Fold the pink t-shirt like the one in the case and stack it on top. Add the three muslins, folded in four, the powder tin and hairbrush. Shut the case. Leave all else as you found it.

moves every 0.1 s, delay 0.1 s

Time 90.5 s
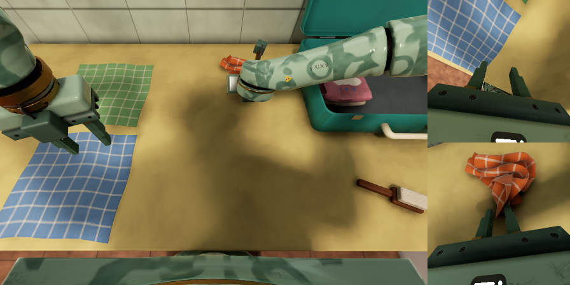C560 R525607365501573568600500499016e585533306 L445576294500600500594500533045e378508270 E500560

hold
hold
R500499499500500500493
hold
hold
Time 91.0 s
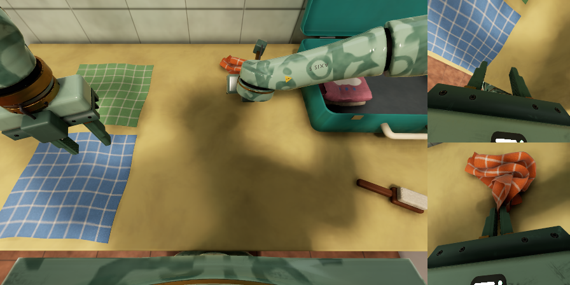C560 R525607365501573568600500499007e585533306 L445576294500600500594500533045e378508270 E500560

hold
R501499500500500500495
hold
R500500500
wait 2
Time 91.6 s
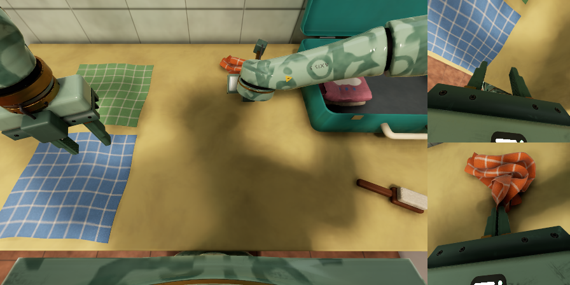C560 R525607365501573568600500499002e585533306 L445576294500600500594500533045e378508270 E500560

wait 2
R499492499
R499484498
R499481497
R498480497
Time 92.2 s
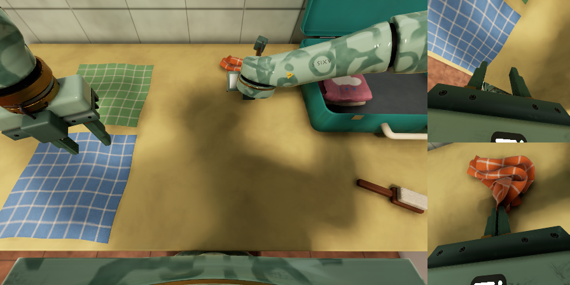C560 R525603365501573568600500499002e586530305 L445576294500600500594500533045e378508270 E500560

R498479496
R498479496
R498478495499498498500e500481498
R498476495498495496500e500478497
